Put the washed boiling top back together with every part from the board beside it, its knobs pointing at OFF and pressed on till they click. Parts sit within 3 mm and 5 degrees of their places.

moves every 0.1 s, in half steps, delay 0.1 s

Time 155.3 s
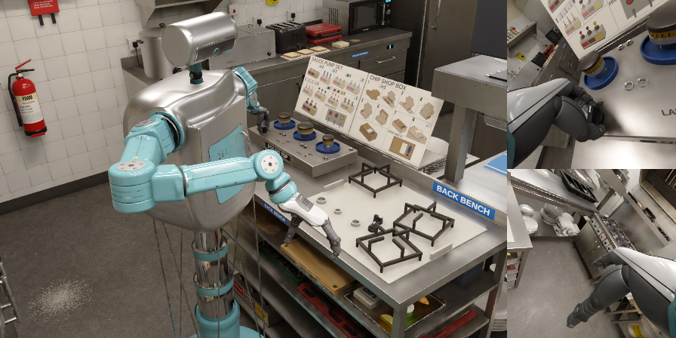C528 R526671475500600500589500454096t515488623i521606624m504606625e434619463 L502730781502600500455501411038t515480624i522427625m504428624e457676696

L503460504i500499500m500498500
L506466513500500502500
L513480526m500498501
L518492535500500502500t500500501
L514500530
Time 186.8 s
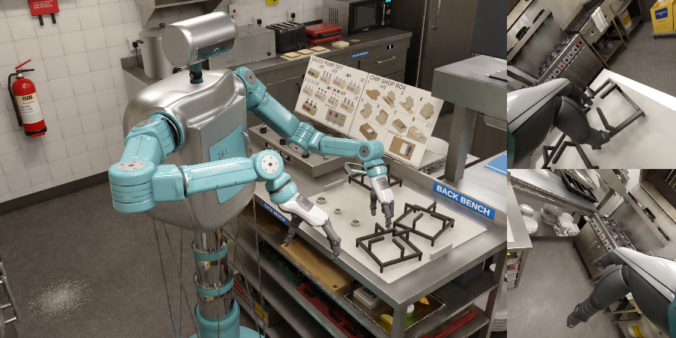C528 R526671475500600500589500454096t515488623i521606624m504606625e434619463 L593723574500600500465500594042t515492625i515414626m506456574e536683647

hold
hold
hold
L502512500
L502524500500500498500
L500530500
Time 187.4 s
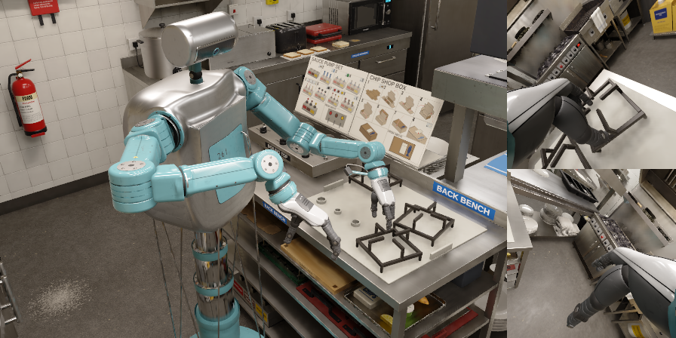C528 R526671475500600500589500454096t515488623i521606624m504606625e434619463 L593725573500600500465500594042t515492625i515414626m506456574e536682646

L500528502t500498500i500501500
L500522500t500493500i500507500
L500516500t500489500i500511500
Lt500489500i500511500
Lt500502500i500501500
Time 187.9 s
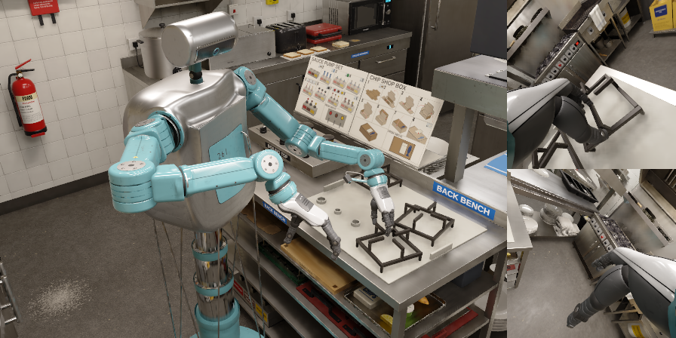C528 R526671475500600500589500454096t515488623i521606624m504606625e434619463 L593731573501600500465501594033t515486625i515420626m506456574e535684645

Lt501485498i502517497m500500498
Lt503467491i504534490m500500497
Lt504454483i506545482m500500497
Lt504455484m500500497
Lt505453482i507547481m500500497
Lm500500497
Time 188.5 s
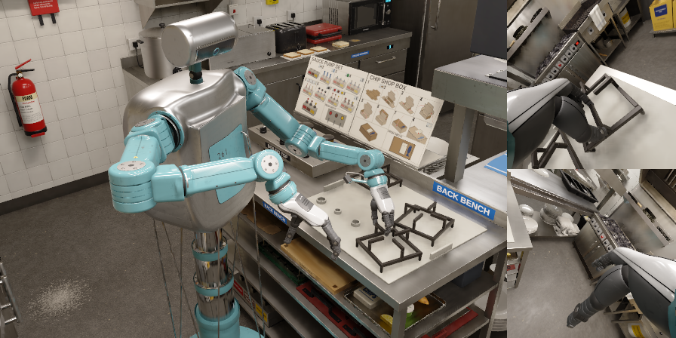C528 R526671475500600500589500454096t515488623i521606624m504606625e434619463 L593731573501600500465500594030t515484624i516422625m506456571e535684645

Lm500500497
hold
Lm500500497
L500490498
L500474498m500500497
L499450508500498500500
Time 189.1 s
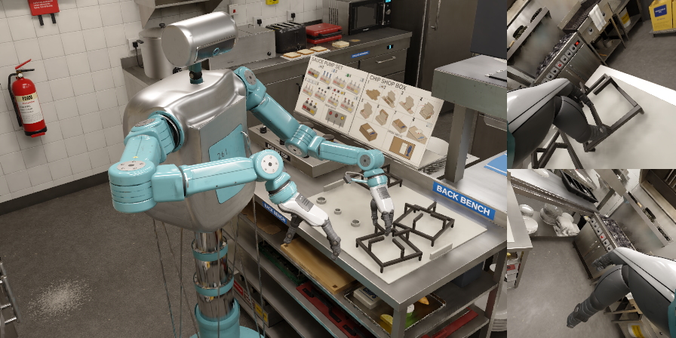C528 R526671475500600500589500454096t515488623i521606624m504606625e434619463 L593731573500600500465500594030t516483624i515421625m506456565e535684645

L493430523500494500500
L484426546498488500500t504455483i507549480m500499499
L474432573498482500500
L468446593498478500500
L465454598498478500500
